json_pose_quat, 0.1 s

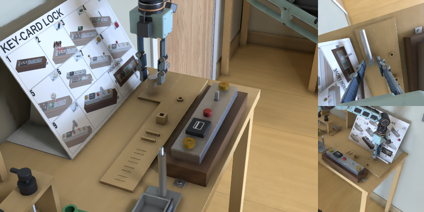R 538 -411 66, 1 4 -100, -98 21 0, 40. Base. Camera 282 591 668, 19 -80 -56, -98 -21 -3
{"arm": {"position": [0.538, -0.411, 0.066], "rotation": [0.017, -0.629, 0.777, 0.013], "gripper": 0.040}, "base": [0.000, 0.000, 0.000]}

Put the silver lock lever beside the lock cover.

{"arm": {"position": [0.538, -0.411, 0.057]}}
